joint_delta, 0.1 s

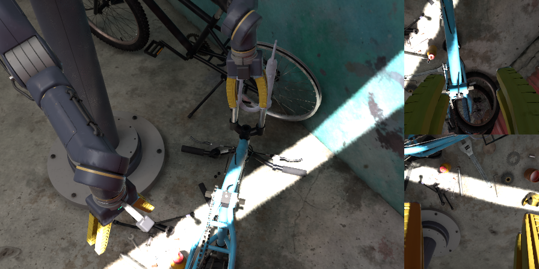R joints 42 -7 10 56 28 -119 28, 702 -202 738, 0 0 -100, 15 -99 0, 110. L joints 35 38 -52 96 69 -97 26, 595 271 746, 25 -1 -97, 71 69 18, 63. Camera 1131 -299 1597, -49 37 -79, 60 80 0

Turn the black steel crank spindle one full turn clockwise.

L487468458496399561371485
